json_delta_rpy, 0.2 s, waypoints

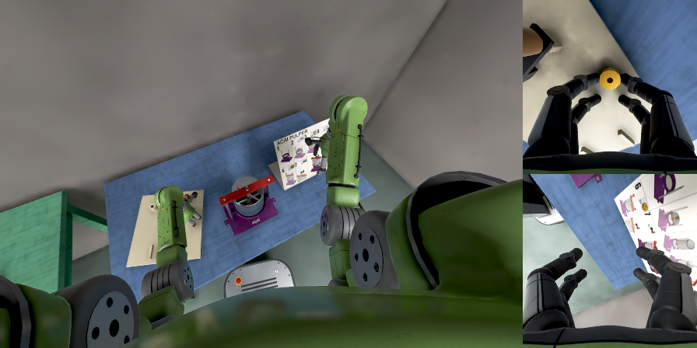R 447 -330 298, 0 0 -100, 97 -22 0, 76, tips 18 -46 146, 18 46 146, -18 46 146, -18 -46 147. L 432 256 26, 0 0 -100, -71 -71 0, 27, tips 19 21 147, 18 -21 147, -18 -21 147, -18 22 147. Base. Camera 99 -14 899, 50 -11 -86, -21 -98 0

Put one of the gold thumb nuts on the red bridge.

{"right": {"position": {"x": -0.3, "y": -0.1, "z": 0.1}, "grip": 0.61, "thumb": {"thumb_x": 0.0, "thumb_y": -0.2, "thumb_z": 0.2}, "index": {"index_x": 0.0, "index_y": 0.3, "index_z": 0.0}, "middle": {"middle_x": 0.0, "middle_y": 0.7, "middle_z": 0.0}, "ring": {"ring_x": 0.0, "ring_y": 0.1, "ring_z": 0.0}}, "left": {"position": {"x": -0.1, "y": 0.0, "z": 0.1}, "grip": 0.08, "thumb": {"thumb_x": 0.0, "thumb_y": -2.0, "thumb_z": -1.0}, "index": {"index_x": 0.0, "index_y": 4.0, "index_z": -1.0}, "middle": {"middle_x": 0.0, "middle_y": 2.0, "middle_z": -1.0}, "ring": {"ring_x": 0.0, "ring_y": -2.0, "ring_z": -1.0}}}
